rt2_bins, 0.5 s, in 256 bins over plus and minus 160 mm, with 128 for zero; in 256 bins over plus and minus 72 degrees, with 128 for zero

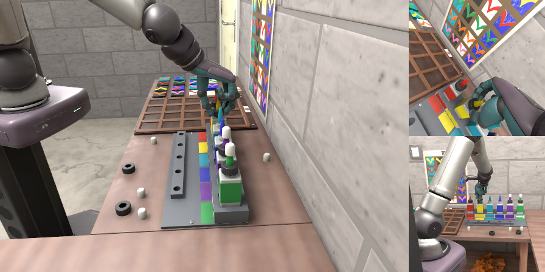R 602 92 106, 7 -2 -100, 73 69 4, 23, tips 15 28 124, 24 67 125, 6 66 125, -10 40 65, -21 39 59. Base. Camera 797 -510 370, -32 82 -47, 94 34 -4

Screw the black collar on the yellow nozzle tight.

0 128 129 128 129 128 76 240 129 135 126 127 125 128 128 125 127 128 128 125 129 128 125 128 128 128
